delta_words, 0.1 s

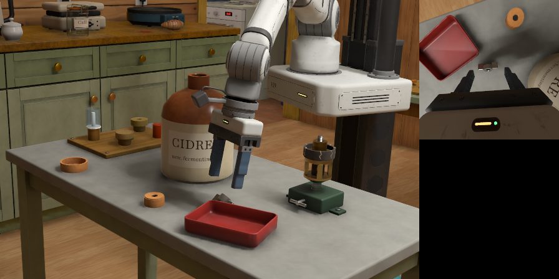R 42 393 1142, -16 98 -9, -53 -1 85, 70. Camera 455, 1 27 96, 100 -3 0

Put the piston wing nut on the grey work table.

R left 3 down 17 near 5 tipaway 1 ccw 1 tipright 1
